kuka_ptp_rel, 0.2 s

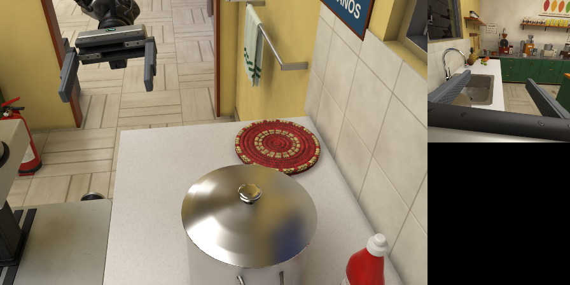R joints 17 13 33 120 -80 103 -42, 399 -186 402, -2 -99 -10, -100 3 -9, 128. Torso joints 262. Camera 512 -762 723, 9 78 -62, 99 -12 -1

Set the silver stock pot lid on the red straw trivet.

GRIP(123.0)
